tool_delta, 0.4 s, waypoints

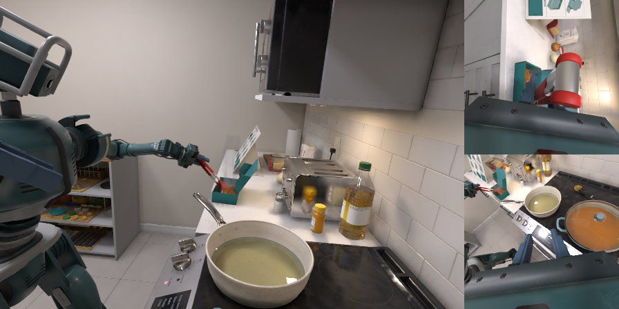R -211 100 259, 54 62 57, 72 -1 -69, 36. L -111 322 1117, 78 40 48, 56 -79 -25, 22. Base. Camera 470, 1 24 97, 100 -6 0

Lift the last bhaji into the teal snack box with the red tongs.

R500500500 L502499499502501503515 B500500500
